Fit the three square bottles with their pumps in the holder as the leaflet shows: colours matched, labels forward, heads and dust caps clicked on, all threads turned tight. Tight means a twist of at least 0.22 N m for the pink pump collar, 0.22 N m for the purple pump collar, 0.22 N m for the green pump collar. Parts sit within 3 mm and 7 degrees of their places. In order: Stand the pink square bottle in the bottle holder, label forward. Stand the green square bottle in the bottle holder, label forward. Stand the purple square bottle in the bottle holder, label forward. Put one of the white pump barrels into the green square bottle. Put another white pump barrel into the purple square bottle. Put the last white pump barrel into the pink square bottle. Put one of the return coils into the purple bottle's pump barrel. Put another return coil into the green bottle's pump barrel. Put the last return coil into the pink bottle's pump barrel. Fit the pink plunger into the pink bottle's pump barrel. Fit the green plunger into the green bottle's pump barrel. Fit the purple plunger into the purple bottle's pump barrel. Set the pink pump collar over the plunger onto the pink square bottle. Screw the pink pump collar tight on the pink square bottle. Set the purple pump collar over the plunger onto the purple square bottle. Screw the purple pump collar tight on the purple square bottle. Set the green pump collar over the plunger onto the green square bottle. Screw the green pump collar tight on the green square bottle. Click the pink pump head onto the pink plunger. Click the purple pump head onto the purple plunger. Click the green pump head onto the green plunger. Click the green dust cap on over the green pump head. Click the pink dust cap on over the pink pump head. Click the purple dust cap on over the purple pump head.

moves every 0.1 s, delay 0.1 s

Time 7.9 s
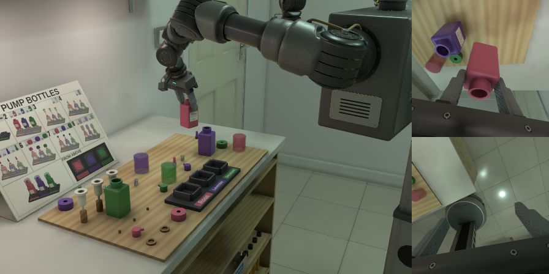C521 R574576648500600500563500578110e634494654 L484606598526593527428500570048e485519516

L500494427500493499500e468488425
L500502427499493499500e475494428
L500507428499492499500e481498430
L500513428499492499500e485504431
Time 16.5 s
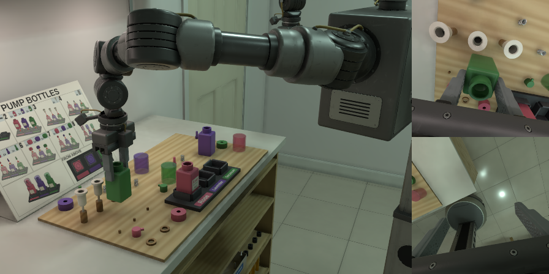C521 R574576648500600500563500578110e634494654 L445614493500600500548500588047e476525444

L534458530500523500500e503472511
L542469537499529500500e503468521
L547478541499532500500e502471528
L550489542499534499500e500480532
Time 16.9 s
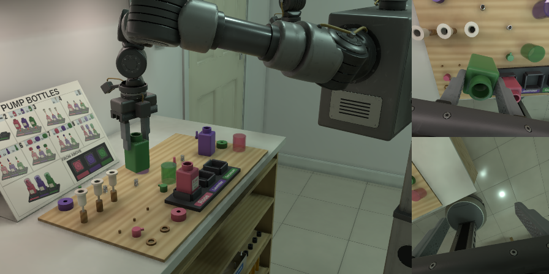C521 R574576648500600500563500578110e634494654 L459601506499600500575501566047e477514451

L551495544500534499500e499487536
L550503542500534499500e499492541
L550508543501534499500e500495546
L550514543500534499500
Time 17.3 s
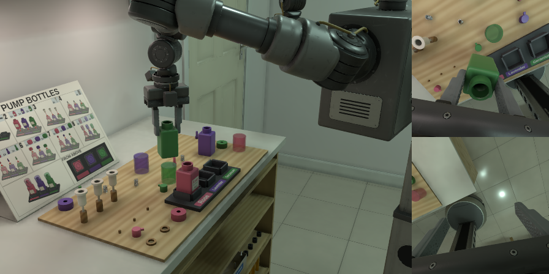C521 R574576648500600500563500578110e634494654 L477601523500600500597500526047e476510467

L550520543500534500500
L550526543500534500500
L548528541501533499500
L543527536501529499500
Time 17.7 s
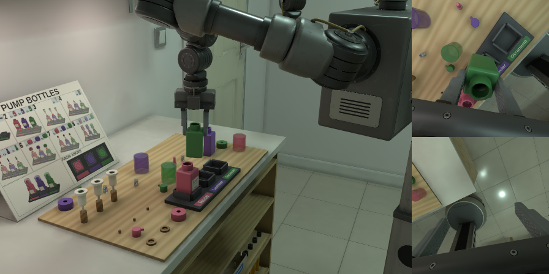C521 R574576648500600500563500578110e634494654 L495611541500600499598500481047e477514490

L535522529501523500500
L525516521500516500500
L515510513500511500500
L507505506
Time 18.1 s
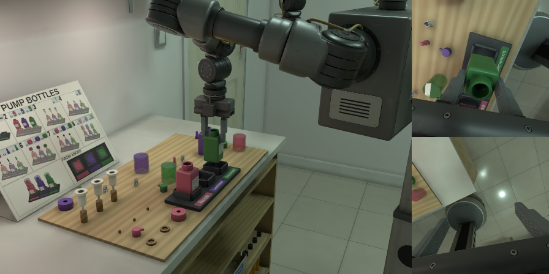C521 R574576648500600500563500578110e634494654 L506618550500600499590500457047e479519504

hold
hold
hold
hold
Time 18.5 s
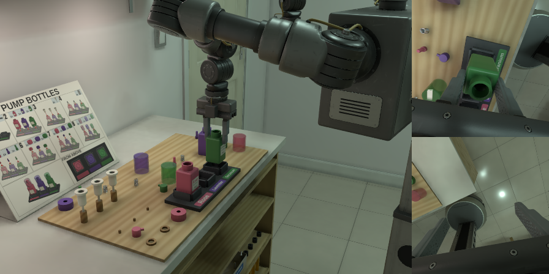C521 R574576648500600500563500578110e634494654 L506618551500600500590500456047e480520504

L500503500
L500507500
L500515500
L500520500
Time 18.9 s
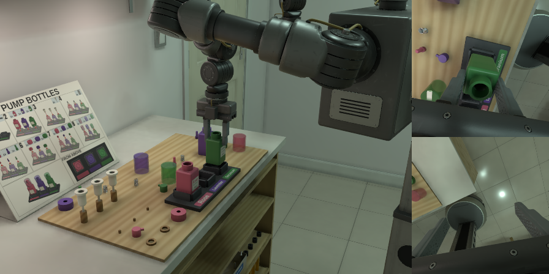C521 R574576648500600500563500578110e634494654 L506621551500600500590500456047e479522505

L500519499
L500513499
L500506500
hold
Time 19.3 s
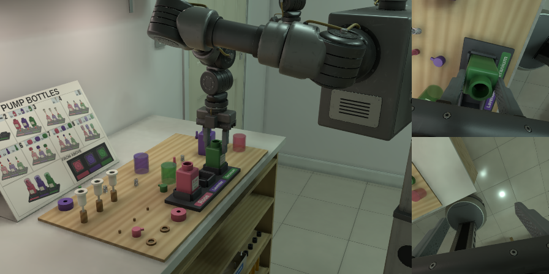C521 R574576648500600500563500578110e634494654 L506627551500600500590500456047e479526506

hold
hold
hold
L500501500500500499513
hold
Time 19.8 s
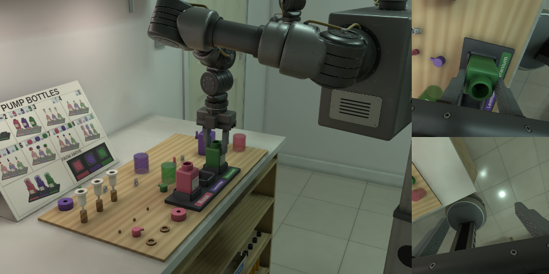C521 R574576648500600500563500578110e634494654 L506627551500600500590500456047e479526506

hold
hold
hold
hold
L501486500
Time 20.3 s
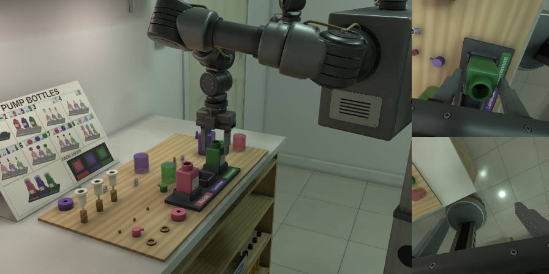C521 R574576648500600500563500578110e634494654 L506627551501600500590500456060e479527506

L500473501500499501506
L499467507500497501500
L499473514500494500500
L497484525500490500500
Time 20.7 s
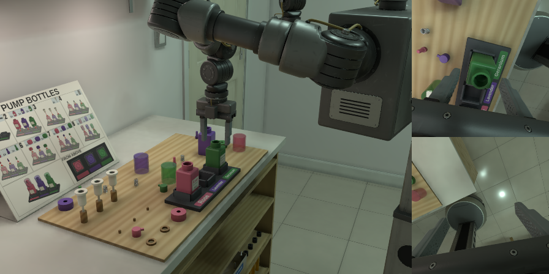C521 R574576648500600500563500578110e634494654 L506617553500600500591500459066e480519505

L495494535500486500500
L493501544500482500500
L493502551500479500500
L493502553500477500500
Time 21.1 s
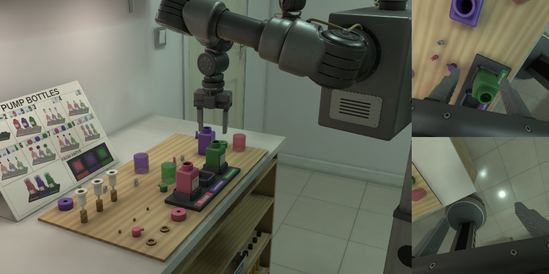C521 R574576648500600500563500578110e634494654 L503616569500600500598500481066e485521516

L494503551500478500500
L494504544501481500500
L495505536501485501500
L496504525501489501500
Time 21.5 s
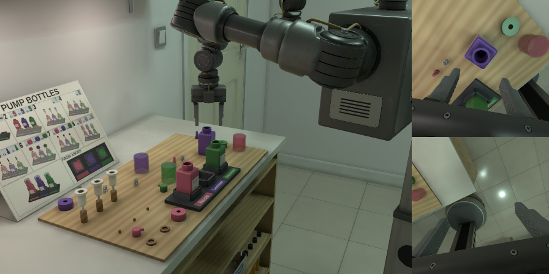C521 R574576648500600500563500578110e634494654 L500617586501600500600499507066e493525529

L497503516500493501500
hold
hold
hold
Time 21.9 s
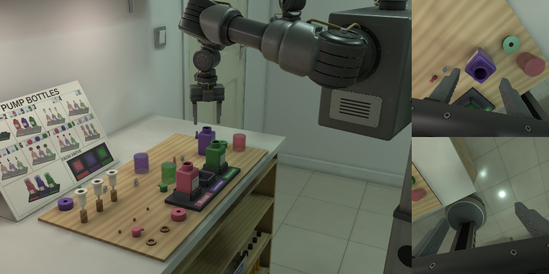C521 R574576648500600500563500578110e634494654 L499618590500600500599500513066e496526533

L500503500501514500500
L500506500500528500500
L500508500500538500500
L500510500500537500500e505495504
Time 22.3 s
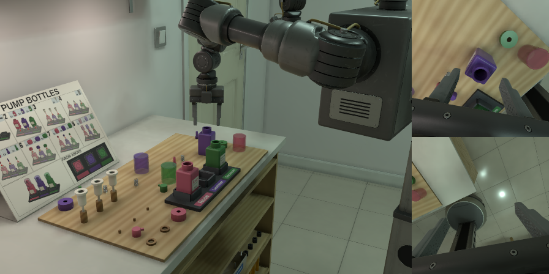C521 R574576648500600500563500578110e634494654 L499620590500600500599500483066e496526534

L500520500500524500500
L500529499
L500526500
L499515500501500500470
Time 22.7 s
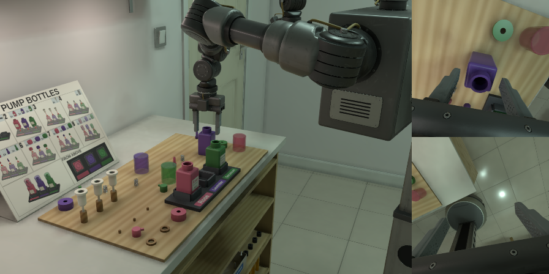C521 R574576648500600500563500578110e634494654 L499628590500600499593500463066e497530536

L500505500
hold
hold
hold
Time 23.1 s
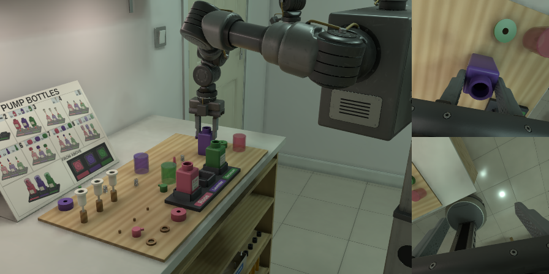C521 R574576648500600500563500578110e634494654 L499630590500600500593500463047e497531535

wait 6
L500498500
hold
hold
hold
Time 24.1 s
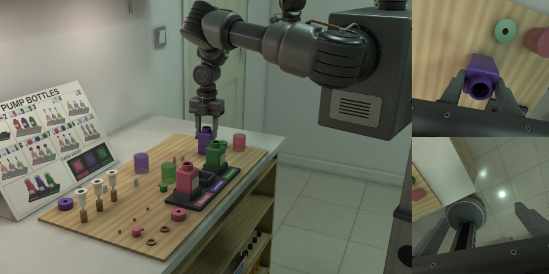C521 R574576648500600500563500578110e634494654 L499629590500600500593500463047e497531535

L500498499
L500495499
L500490500
L501486499500499500500
L500480494500491500500
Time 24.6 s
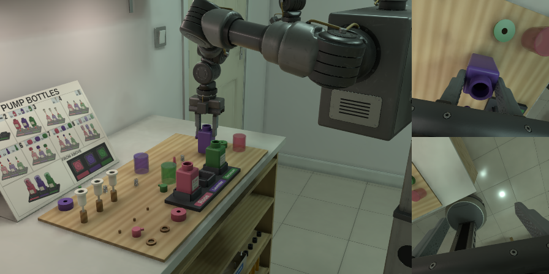C521 R574576648500600500563500578110e634494654 L499626590500600500593500463047e497528535

L499476487500481500500
L498471477500466499500
L498468468499454499500
L496464462499446500500e476481463
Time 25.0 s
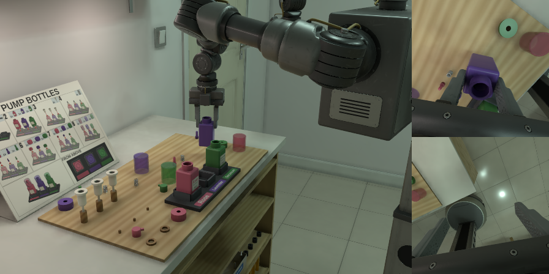C521 R574576648500600500563500578110e634494654 L499616583500600500600500502047e491523526

L496463460500443500500e481473463
L497464460500442500500e486466462
L498466460499442499500e488469462
L497470460499442499500e492470463
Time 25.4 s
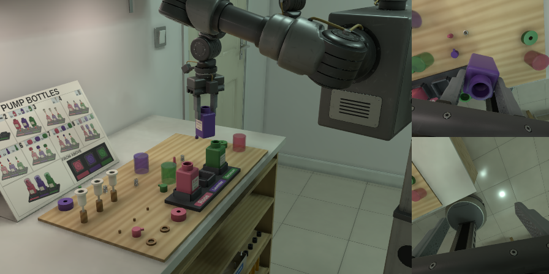C521 R574576648500600500563500578110e634494654 L498603568500600501571500570047e485512511

L496474460499442499500e491476462
L497483460499442500500e490485463
L497491460499442500500e491489465
L497503460500442500500e491496467
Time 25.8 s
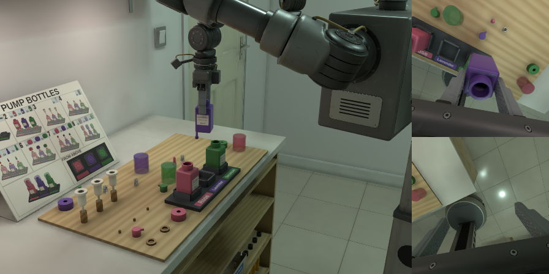C521 R574576648500600500563500578110e634494654 L497596552500600500502500600047e482505497

L497513460500442499500e488505466
L497524460500442499500e486517470
L497531462499443499500
L497534467499452500500
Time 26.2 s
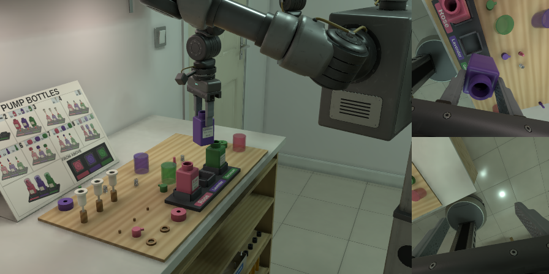C521 R574576648500600500563500578110e634494654 L497603537500600500432500573047e477510484

L498533475499463500500
L499528485500478500500
L500523494500490500500
L501516499
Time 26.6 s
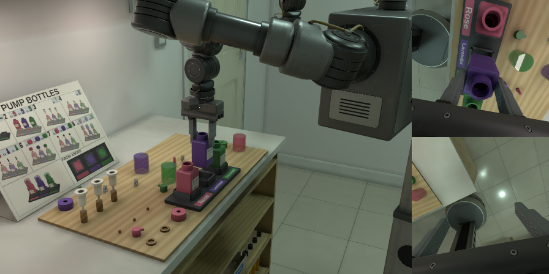C521 R574576648500600500563500578110e634494654 L496615530500600500410500544047e474519480

L501510500
hold
L500501500
hold
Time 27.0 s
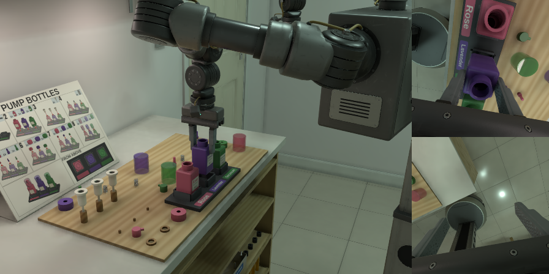C521 R574576648500600500563500578110e634494654 L496618530500600500410500544047e474521481

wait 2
L500503500
L500508500
L500515500
L500519500
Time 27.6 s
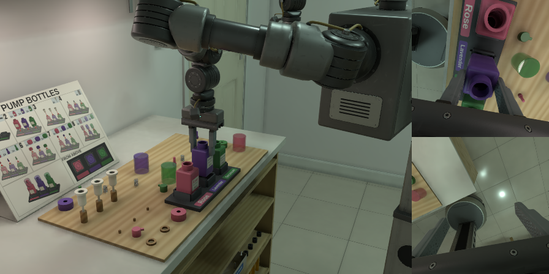C521 R574576648500600500563500578110e634494654 L496621530500600500410500544047e473524482

L501518500
L500513499
L500506499
hold
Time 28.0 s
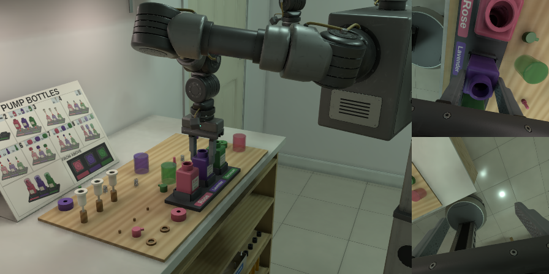C521 R574576648500600500563500578110e634494654 L496626530500600500410500544047e473528482

hold
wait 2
L500500499500500500513
hold
hold
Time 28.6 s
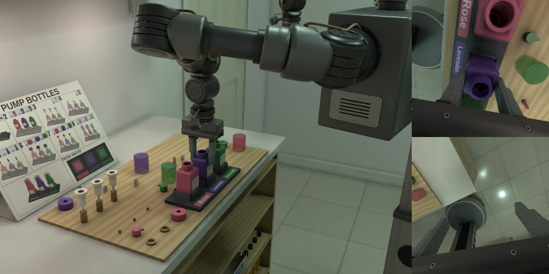C521 R574576648500600500563500578110e634494654 L496627530500600500410500544053e473528482

L500500500499500500500
hold
hold
hold
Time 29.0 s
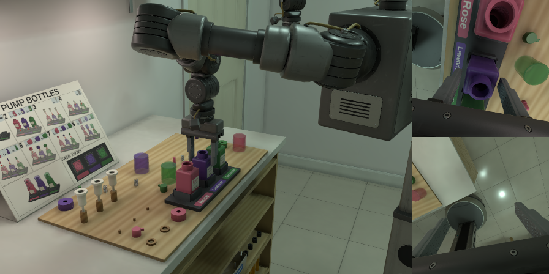C521 R574576648500600500563500578110e634494654 L496627530500600500410500544060e473528483

hold
hold
L501495500e500493499
L500489500e502488500
L500478500
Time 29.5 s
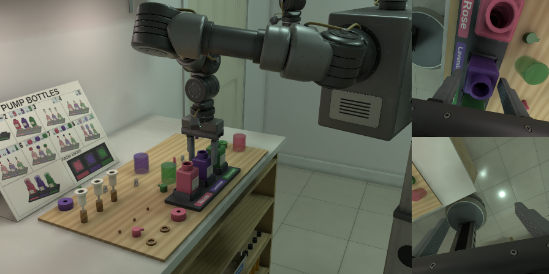C521 R574576648500600500563500578110e634494654 L496625530500600500410500544060e473526483

L498472499500500500486
L490472496
L478479492500499500500
L461489487
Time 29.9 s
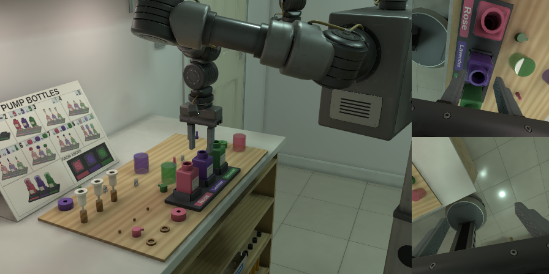C521 R575576648500600500563500578110e634494654 L493615529500600500410500544046e474520477

L448498483500499500500
L440505479500499500500e498505468
L436507478e499504473
L435507478500498501500
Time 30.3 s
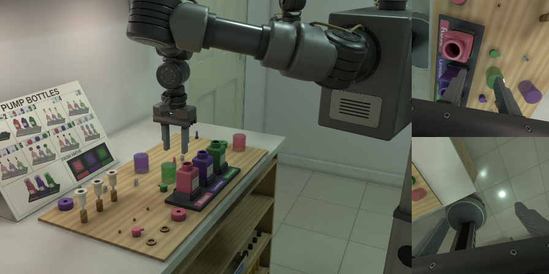C521 R574576648500600500563500578110e634494654 L471616521501600500410501543046e473521465

L436507478
L436508478500498501500
L439507480
L448506483
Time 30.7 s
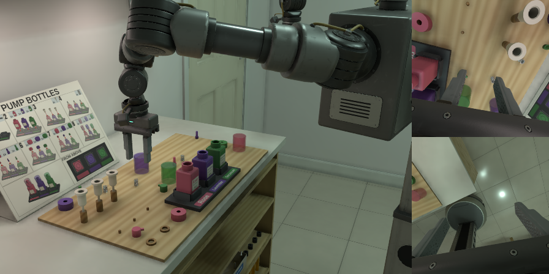C521 R574576648500600500563500578110e634494654 L447618511501600500409501541046e473524462

L459505486500499501500e498511504
L477503492
L489502497
hold
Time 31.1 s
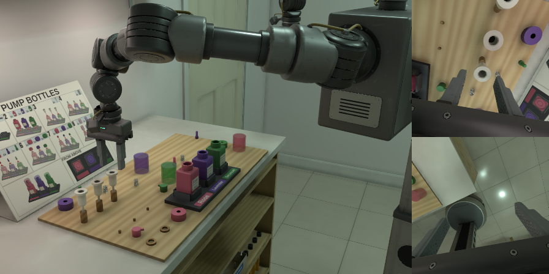C521 R574576648500600500563500578110e634494654 L436620507500600500408500540046e472527463

hold
hold
hold
hold
hold
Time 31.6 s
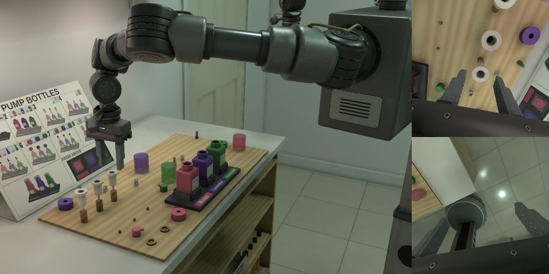C521 R574576648500600500563500578110e634494654 L436620507500600500408500540046e472527463

L501504500
L501508500
L500510500
L499509500
L500507500
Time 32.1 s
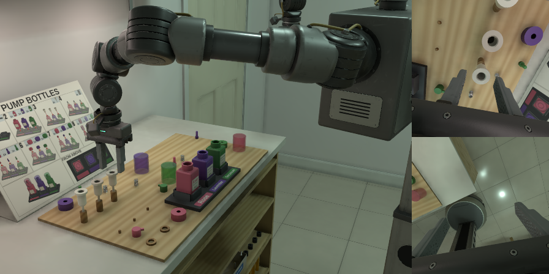C521 R574576648500600500563500578110e634494654 L436623507500600500408500540046e472529464

L501506500
hold
hold
hold
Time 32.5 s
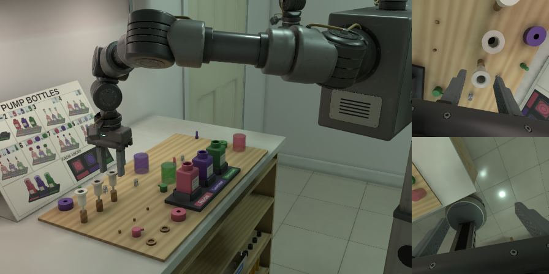C521 R574576648500600500563500578110e634494654 L436625507500600500408500540046e472530464

L500500500500500500475
hold
hold
hold
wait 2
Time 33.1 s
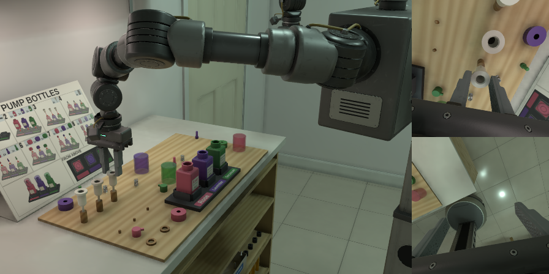C521 R574576648500600500563500578110e634494654 L436625507500600500408500540030e472530464

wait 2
L500495500
L500488500
L500477500
L501468500
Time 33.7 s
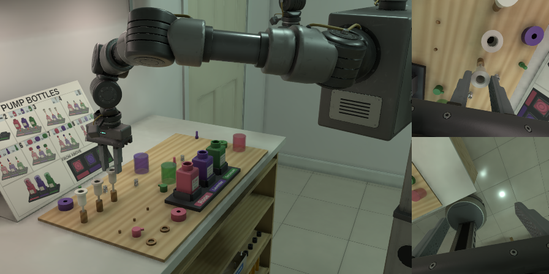C521 R574576648500600500563500578110e634494654 L436621507500600500408500540030e472528463

L504459502
L509453504
L521453511e507470497
L533457518e508467503
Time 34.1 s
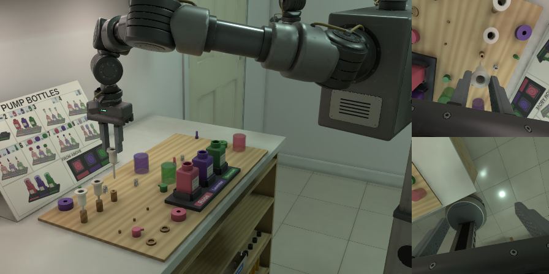C521 R574576648500600500563500578110e634494654 L439604509499600500408499540030e474519461

L547468526e508470507
L556478532e508473512
L561489535e507478518
L562495535e505485524
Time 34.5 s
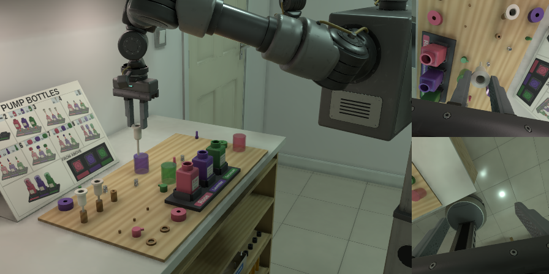C521 R574576648500600500563500578110e634494654 L459594521499600500408499540030e477508465

L562499535e503492528
L562501535e504494533
L562501535
L562501535
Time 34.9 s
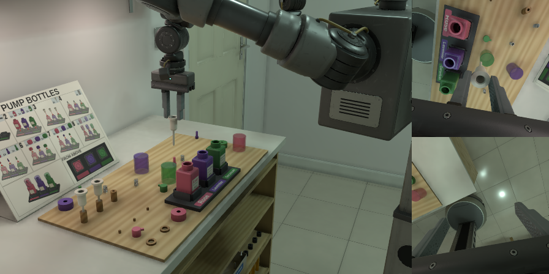C521 R574576648500600500563500578110e634494654 L481594535499600500408499540030e479504478

L560500534
L555501531
L543500524e512495536
L531501517
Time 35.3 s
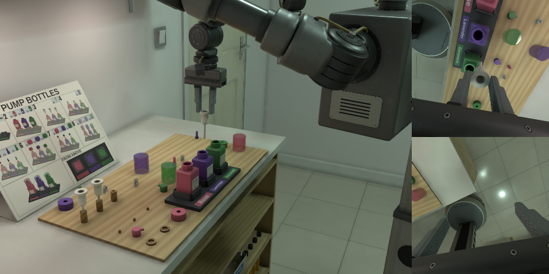C521 R574576648500600500563500578110e634494654 L502594548499600500408499540030e482503494

L516500509500500499500
hold
hold
L500500500
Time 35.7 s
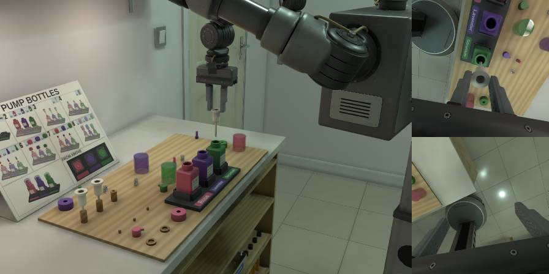C521 R574576648500600500563500578110e634494654 L506594550500600500408500540030e483502498

hold
hold
hold
L499505500
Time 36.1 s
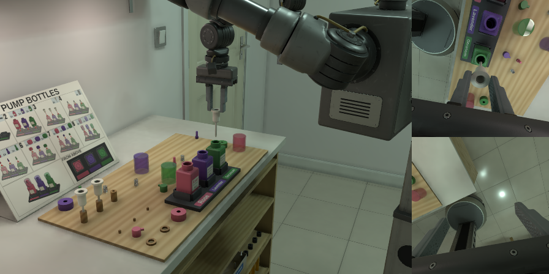C521 R574576648500600500563500578110e634494654 L506594551500600500408500540030e483502498

L499511499
L500515499
L500517500
L500522500
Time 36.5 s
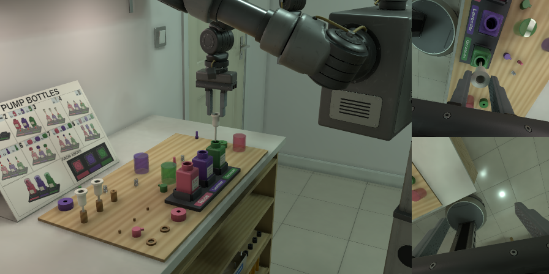C521 R574576648500600500563500578110e634494654 L506599550500600500408500540030e482506499

L500529500
L500534500
L500533500e497521509
L500527500
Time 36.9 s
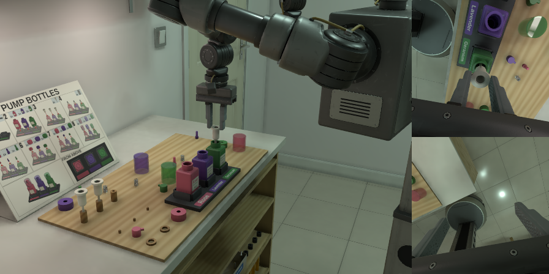C521 R574576648500600500563500578110e634494654 L506611551500600499408501540030e480515503

L500519500
L501513500
L501510500
L500506499
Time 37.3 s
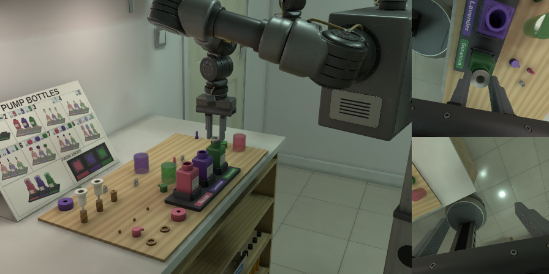C521 R574576648500600500563500578110e634494654 L506617551500600500408500540030e480519504

hold
L500500500
hold
hold
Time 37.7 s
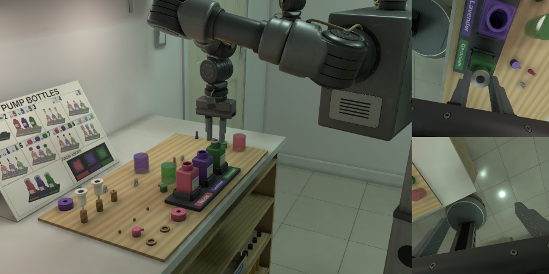C521 R574576648500600500563500578110e634494654 L506618551500600500408500540030e480520504

hold
L500500500500500500513
hold
hold
hold
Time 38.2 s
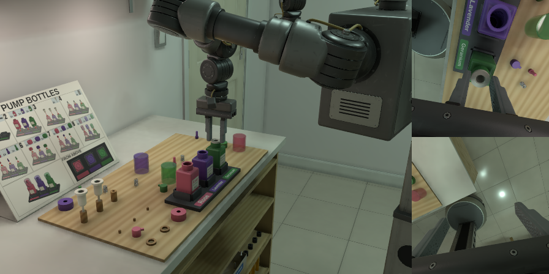C521 R574576648500600500563500578110e634494654 L506618551500600500408500540043e480520504

hold
hold
L500494500
L499489499
L496487497
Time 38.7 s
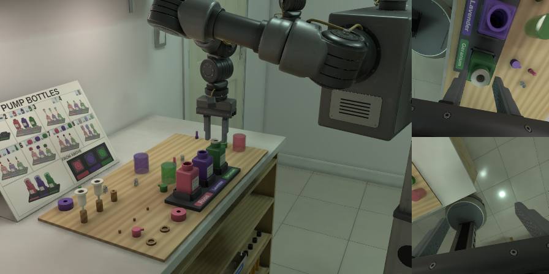C521 R574576648500600500563500578110e634494654 L506616551500600500408500540043e480518504

L492491494500500500503
L483495488
L473498482
L462500474e488499462
